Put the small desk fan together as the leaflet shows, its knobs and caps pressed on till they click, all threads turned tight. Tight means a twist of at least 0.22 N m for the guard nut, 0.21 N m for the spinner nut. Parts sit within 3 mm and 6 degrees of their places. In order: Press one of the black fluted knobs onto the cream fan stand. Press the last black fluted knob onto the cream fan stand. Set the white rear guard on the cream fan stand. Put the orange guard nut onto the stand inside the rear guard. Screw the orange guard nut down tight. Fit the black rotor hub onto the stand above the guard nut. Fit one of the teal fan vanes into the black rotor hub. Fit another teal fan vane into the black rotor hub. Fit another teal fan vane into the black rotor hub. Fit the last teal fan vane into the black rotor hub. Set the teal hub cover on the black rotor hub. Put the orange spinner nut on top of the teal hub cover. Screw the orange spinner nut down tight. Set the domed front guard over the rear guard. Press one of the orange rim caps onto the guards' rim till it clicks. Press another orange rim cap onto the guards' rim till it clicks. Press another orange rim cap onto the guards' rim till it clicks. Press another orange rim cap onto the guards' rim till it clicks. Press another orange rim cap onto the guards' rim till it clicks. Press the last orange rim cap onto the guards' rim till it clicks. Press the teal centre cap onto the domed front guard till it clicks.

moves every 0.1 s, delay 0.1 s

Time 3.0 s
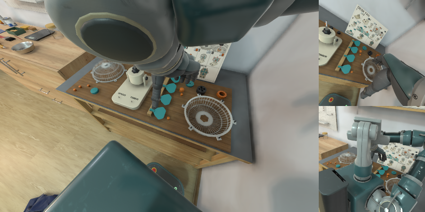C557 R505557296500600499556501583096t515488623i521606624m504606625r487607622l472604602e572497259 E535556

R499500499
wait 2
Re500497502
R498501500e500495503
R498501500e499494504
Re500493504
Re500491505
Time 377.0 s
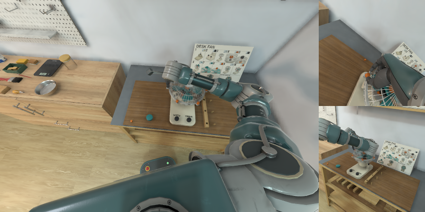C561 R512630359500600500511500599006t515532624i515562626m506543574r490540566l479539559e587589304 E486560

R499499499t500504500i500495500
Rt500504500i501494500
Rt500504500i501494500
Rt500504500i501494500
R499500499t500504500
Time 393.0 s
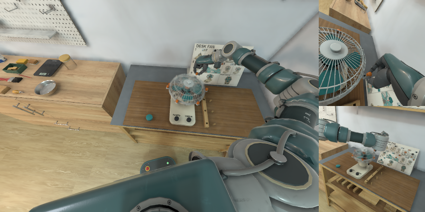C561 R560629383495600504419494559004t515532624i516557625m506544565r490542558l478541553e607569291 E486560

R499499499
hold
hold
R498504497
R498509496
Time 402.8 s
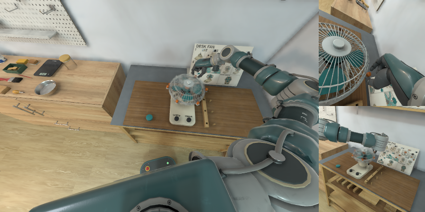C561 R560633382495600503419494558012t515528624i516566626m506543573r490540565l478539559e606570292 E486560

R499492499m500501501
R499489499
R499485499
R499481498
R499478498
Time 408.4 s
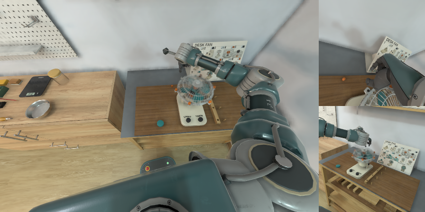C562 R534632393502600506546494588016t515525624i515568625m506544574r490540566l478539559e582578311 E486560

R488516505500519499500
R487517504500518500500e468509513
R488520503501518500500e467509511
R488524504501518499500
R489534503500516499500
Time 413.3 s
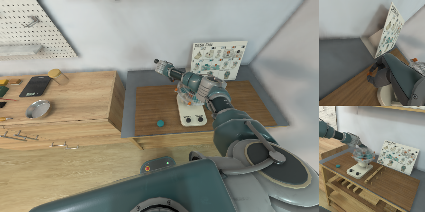C562 R525653395505600504583493556003t515535624i516561625m507544565r491541558l479540553e556590317 E486560

R508448488499500500500t501509497i501491497r499501498l500501499
R512451483t502510497i502490497m500501498
R517456477t502512496i502489496r500501499l500501499
R521461474r500501499l500501499
R521470474
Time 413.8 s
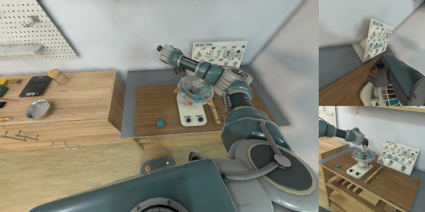C562 R533631387505600504582493556002t515535624i516560625m507545563r490542557l478542552e573581315 E486560

R518480477r500501499
R511493484e517495492
R505502491e509496496
R501505496t502509497i501491497r500501500e503500498
R500504498t501505499i500494499
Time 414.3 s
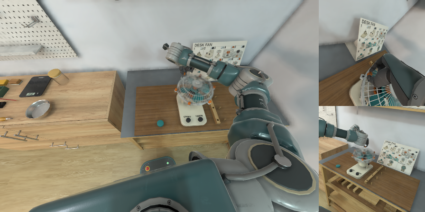C562 R539627380505600504582494556002t515535624i516560625m507545563r490543556l478542551e581578312 E486560

R500504498t501504499i500496499m500499501r500500501l500499501
R500503498m500499502
R500502498r500499502
R499501499m500500502l501500501
hold
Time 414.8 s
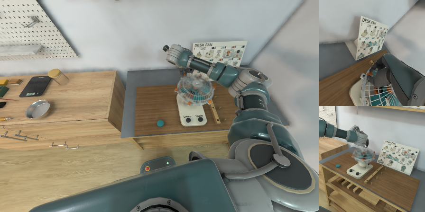C562 R539629380505600504583494556003t515535624i515561625m507544565r490542558l478541552e581579312 E486560

hold
hold
R497502501
R495505503
R495508503
R498508501
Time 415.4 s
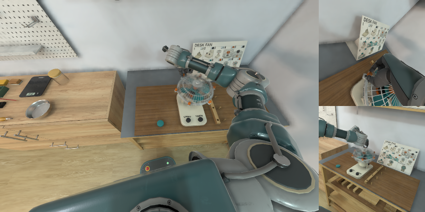C562 R538631381505600503583494556003t515535624i515561625m507544565r490542558l479541553e579580312 E486560

R500508499
R500506498
R499504498
hold
hold
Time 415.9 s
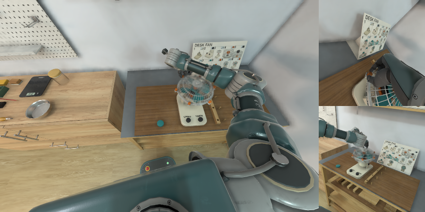C561 R538634381505600504583494556003t515535624i516561625m507544565r490542558l479541553e579582312 E486560

hold
hold
Rt500502499i500497499
R499501499t500501500i500500501
Rt500499500i500501500
R499500499t501499500i500502500
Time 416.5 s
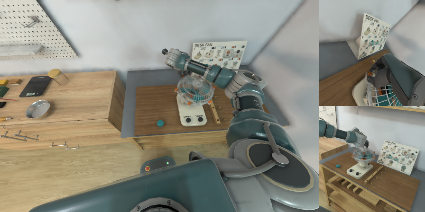C562 R538635381505600503583494556004t515534624i516561625m507544565r490542558l479541553e579582312 E486560

R500495499t501497500i500502499
R500492498499500501500t500497500i499503500
R500491498499500502500t500497500i500501500m500500501r500500501l500500501
R499493498498500503500i500501500m500499503r500500502l500498502
R499494499498500503500t500498500m500499505r500500503l500499504
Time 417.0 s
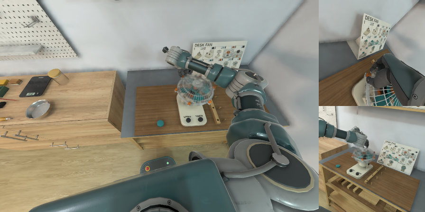C562 R538632381502600501583498556009t515530624i516564625m507544567r490542560l478540554e580581312 E486560

R499495499498500503500m499499505r500500504l500500503
Ri500501500m499500505l500500503
Rm500500502
Rm500500502r500500502
Rm500500502l500500501
Rt500503500i500499500r500498503l501499502
Rt500505500i500497500
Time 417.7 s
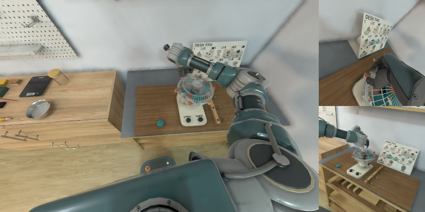C562 R538631381500600500583500556010t515529624i516565625m506543573r490542564l478540558e580580312 E486560

hold
Rt500504500i500496500
Rt500504500i500496500
Rt500504500i500496500
Rt499504500i500496500
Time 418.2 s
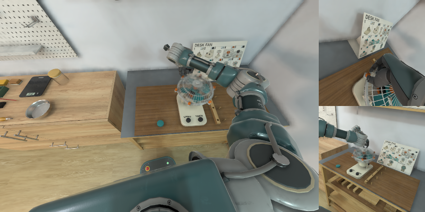C562 R538631381500600500583500556001t515535624i516560625m506543574r490540566l479539560e580580312 E486560

Rt499504500i500496500
Rt500504500i501496500
Rt500504500i500496500
Rt500504500i500496500
Ri500496500
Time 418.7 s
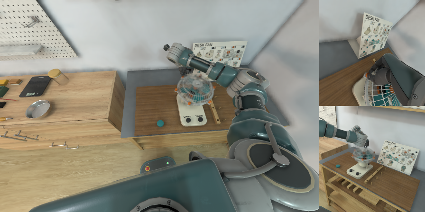C562 R538631381500600500583500556000t515541624i516555626m506543574r490540566l479539560e580580312 E486560

Rt500504499i500497499
R499502499t501510496i502490496m500500498r500501498l500500498
R500505499t501511496i502490496m500500497r500500497l501500497
R500507498t501505499i501495499m500500497
R499508498t501508498i501493498m500500497r500500497l500500497
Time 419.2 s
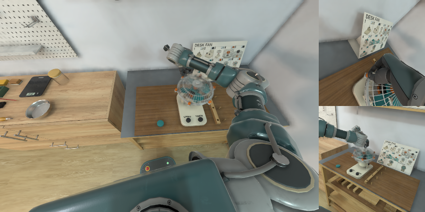C561 R538632381500600500583500556000t515543624i517553625m506543572r490540564l479539557e580581312 E486560

R499508498m500500497l500501498
hold
Rl500501500
hold
hold
R500502498t501506498i501494498m500500501
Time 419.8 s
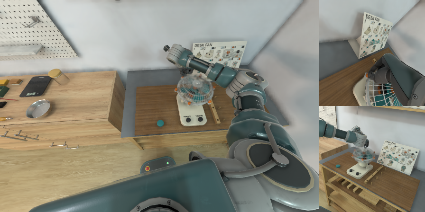C561 R538632382500600500583500556000t514543625i516553626m506543569r490540562l479540555e580581313 E486560

R500498498t501498499i500501499m500500503r500500502l500500502
R500498498t501489500i499509500m500500505r499500503
Rt501487500i499511500m500500505r500500504
R499498497t500488500i499510500m500500502r500500502l500500502
Rm500500501r500500502
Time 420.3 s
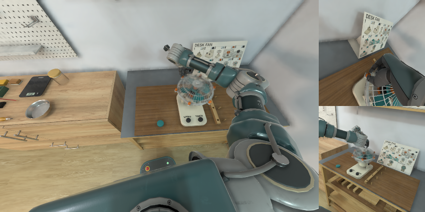C562 R538631381500600500583500556007t515531624i516563625m506543574r490540565l478540558e580581312 E486560

R499500498501500499500t500498500
R499502499502500497500l500499501
R499503498502500496500
R499504498502500497500
R499506498502500498500l501500500
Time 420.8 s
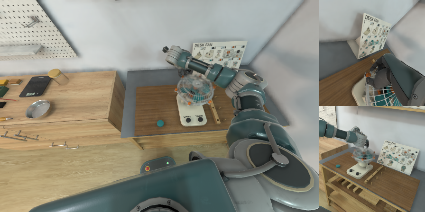C562 R538633381504600502583495556010t515529624i515565625m506543574r490540566l478539559e580582312 E486560

R499507498e500500500
hold
R500501499
hold
hold
Rt500503500i500499500
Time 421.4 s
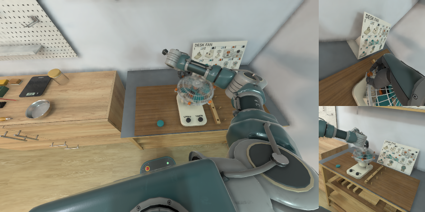C562 R538635381505600503583494556010t515529624i515565625m506543574r490540566l479539559e579582312 E486560

Rt500505500i500496500
hold
Rt500505500i500496500
Rt499505500i500496500
Rt500501500i500499500
Rt500506498i501495498m500500499r500500499
Rt501512496i502489496m500500497r500500497l500500497
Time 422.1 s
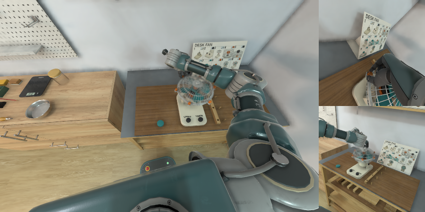C562 R538635381505600503583494556002t515535625i516560625m506543573r490540566l479539559e579582312 E486560

Rt501516494i502485494
R499497498i502486495m500500497r500500497
R500495498i502486495m500500497r500500497l501501498
R500495498m500500497r500500497l501501498
Rt501515495m500500497r500500497l501501498
Rm500500497r500500497l500500498
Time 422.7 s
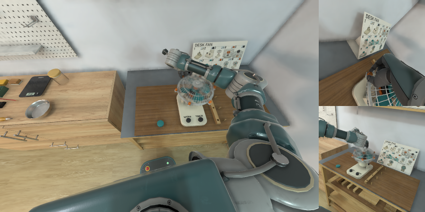C562 R538635380505600503583494556001t516535624i516559625m506544569r490540561l479540555e580581311 E486560

hold
Rm500500497r500501497l500500498
hold
Rm500500497l500501498
hold
Rt501512496i502490497r500501499
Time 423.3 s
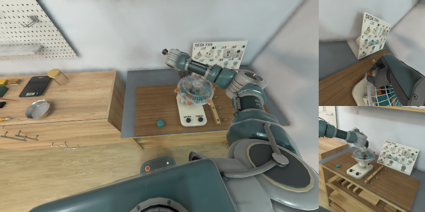C562 R538635380505600503583494556002t516535624i516559625m507544564r490541557l478541551e580581311 E486560

Rt500504499i501496499m500500501l500500501
R499496499t500499500i500501500r500500501l500499501
R499496499t500499500r500499501
Rt500499500i499502500
Rt500498500i500502500
Rt500496500i500504500
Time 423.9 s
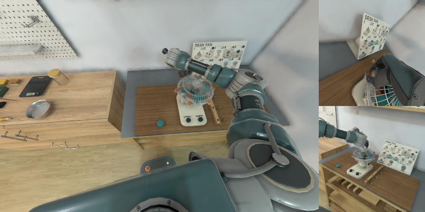C561 R538634381505600503583494556006t516532625i516562625m507544565r490541558l478540552e580581312 E486560

Ri500503500
Rt500497500m500500502r500500502l501500502
Rt499498500r500498503l501498503
Ri499501500m500500507r500500506l501499505
hold
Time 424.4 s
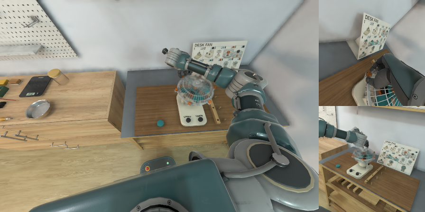C562 R538634381505600503583494556011t516528625i516565625m507544567r491540560l479539555e579581312 E486560

Rr500500503l500500503
R499497498m499500502r500500502l500500502
R499494498m499500502r499500502
R500490499l500500501
R500488499m500500502l500500501
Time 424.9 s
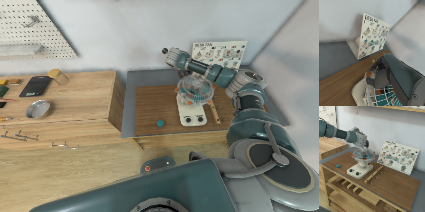C562 R538632381505600503583494556012t515528625i515566625m506543573r490540565l479539559e580580312 E486560

R499487499r500500501
R499489499
R499493498
hold
hold
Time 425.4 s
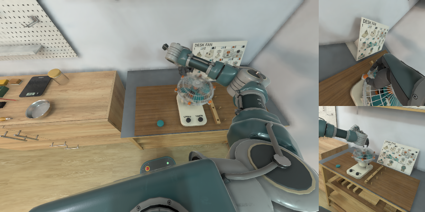C562 R538628381505600503583494556012t515528625i515566625m506543574r490540566l479539560e580579312 E486560

hold
Rt500499500i500502501
Rt500491501i500512502m499501511
Rt500477502i503525502m498513534
Rt500466500i506530500m498544548
Rt500469497i506526497m499558538
Ri506517496m502545517
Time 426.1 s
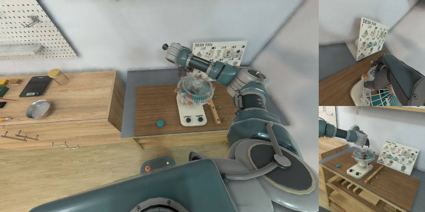C562 R538628381505600503583494556078t515496625i520598627m504579623r490540566l479539560e580579312 E486560

Ri504508498m502526502
Rt500497499m502511500
hold
hold
R495491491500497500500t500506501i500496501m500499500
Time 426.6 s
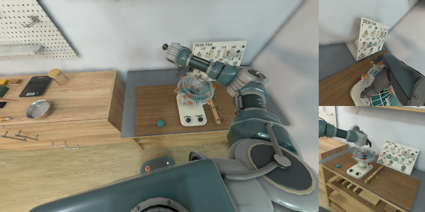C562 R538628381505600503583494556096t515488623i524606624m506606626r490540566l479539560e580579312 E486560

R490483482500494500500t500512501i500490501m500493500
R483482468500491500500t500516501i500486501m500488500
R476487457499487500500t500513500i500488500m500489500
R472494451499485501500t500505500i500490500m500489500e511499493
R472500450499484501500t500505500i500496500m500490500
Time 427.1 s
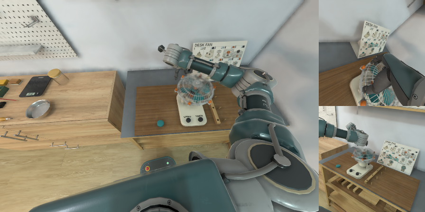C561 R530621366504600504572494569072t515505624i524590625m506594626r490540566l479539560e585578310 E486560

R473507450499484500500i500496500m500495500
R474514451499485500500t500503500i500501500m500499500
R474522453499486500500t500508500i500496500m500498500r500500499l500500499
R475529456498486500500t499500500i500499500r500501500l501500500e497516496
R478535461498487500500t500506500i500497500m500496500r500500499l500500499e495516496
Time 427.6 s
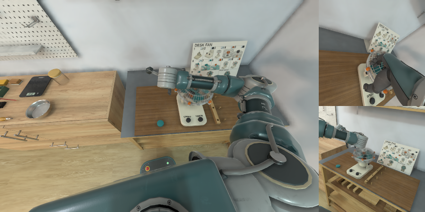C561 R515630339502600504548496588059t515512624i524585626m506586626r490540566l479539559e585585308 E486560

R481540464499489500500t500497500i500501500m500499500r500500501l500500501e495519494
R482543466500490501500e494522492
R483544468500490501500t500496500i500501500e493523491
R484545469499490500500l501500500e491522492
R484544470499491500500e490522492
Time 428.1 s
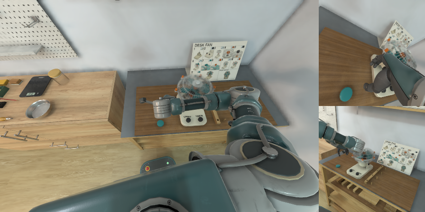C561 R507650323501600503532497595061t515509624i524585626m506585626r490540567l478539560e580596304 E486560

R486538473500492500500e491519492
R489532478500493500500
R491523484500495500500
R494514489500497500500
R497507494500498500500
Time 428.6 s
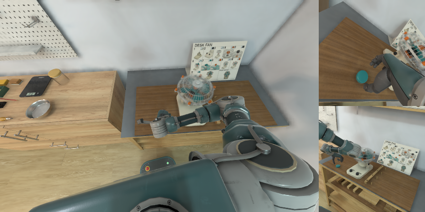C561 R501668311501600503520497598062t515509624i524585626m506585626r490540567l479539560e575605301 E486560

hold
hold
hold
hold
R499507501
R499514503
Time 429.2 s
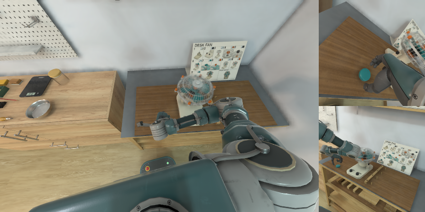C561 R501669311501600503519497598062t515509624i524585626m506585626r490540567l479539560e575605300 E486560

R500518503
R500517501e499502499
R499513499
R499508499
R499504499
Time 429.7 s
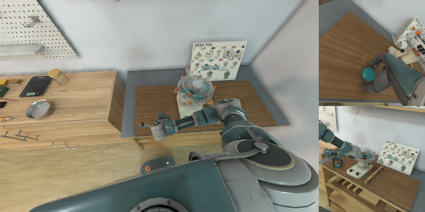C561 R500677312501600503519497598062t515509624i524585626m506585626r490540567l479539560e574607299 E486560

hold
hold
R500501499500501500500
hold
R500501499500500500500
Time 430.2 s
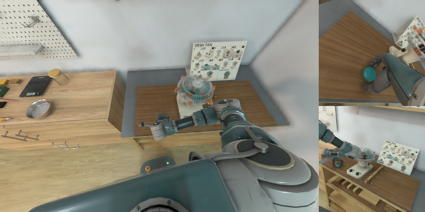C561 R500678312500600502520498598062t515508624i524585626m506585626r490540567l479539560e574607300 E486560

hold
hold
R500500499t501503500i500498500m500497500
R500499499t500505500i500495500m500495500
Rm500495500
R499499499t500505500i500495500m500495500
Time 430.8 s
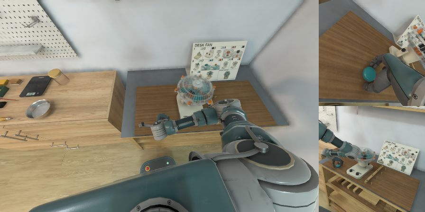C561 R501678312500600502519498598053t515512624i524581626m506581626r490540567l479539560e575607299 E486560

Rt500504500i500495500m500495500
Rt500504500i500495500m500494500
Rt500504500i500495500m500494500
Rt500504500i500495500m500494500
Rt500499500i500494500m500500499
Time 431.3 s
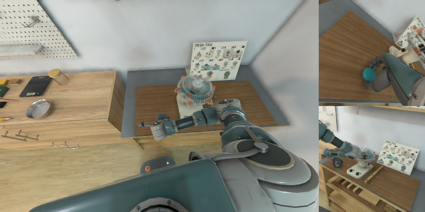C561 R500677312500600502519498598044t515516624i524575626m506574626r490540567l479539560e575607299 E486560

Rt500501500i500499500m500498499
Rt500510499i500497499m500496498r500500498l500500499
Rt501519497i499494498m500492498r500500497l500500497
Rt502522496i499491498m500490497l501500497
Rr500500497
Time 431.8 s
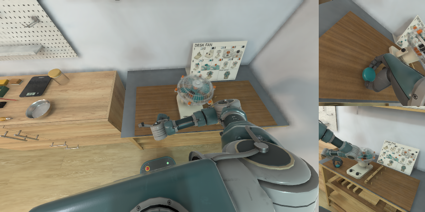C561 R500677312500600502519498598040t515518624i524573625m506573625r490540564l479539558e575607299 E486560

R499497499t502520496i499490498m500488497r500500497l501501497
R500493499
R503484502500501500500r500500497
R506474505500502500500r500500497l500500498
R513464510500504500500e515481506
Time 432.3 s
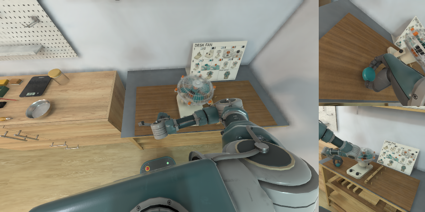C561 R502671313500600502521498598039t515518624i524573625m506573625r490540560l479540554e577604300 E486560

R520457515500506500500t501520496r500501497l500500498e521474507
R523454518500506500500e524472504
R524454519500507499500e524471502
R524454519500507499500r500501499l500501499e523471500
R524454519500507500500e523470498
